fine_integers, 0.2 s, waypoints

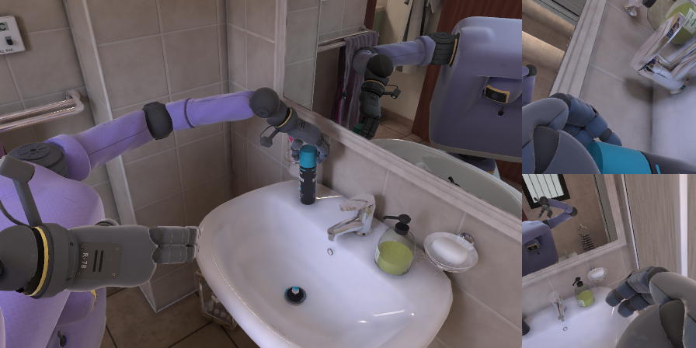R 405 -64 1202, 7 79 -62, 99 -13 -6, 83, tips 17 -11 104, 26 92 107, 7 92 107. L 685 461 980, 17 30 -94, -97 23 -10, 42, tips 18 -4 106, 26 -62 106, 7 -62 106. Camera 524 -414 1531, 3 82 -57, 100 -3 1
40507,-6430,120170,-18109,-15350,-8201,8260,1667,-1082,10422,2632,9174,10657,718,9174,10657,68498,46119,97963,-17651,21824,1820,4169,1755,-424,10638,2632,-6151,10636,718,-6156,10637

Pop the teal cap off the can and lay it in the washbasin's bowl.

40494,-6453,120177,-18103,-15351,-8220,8260,1666,-1081,10422,2632,9174,10657,718,9174,10657,68480,46107,99062,-17653,21816,1799,2723,1806,-2838,10438,2632,-4378,10021,718,-5182,10372
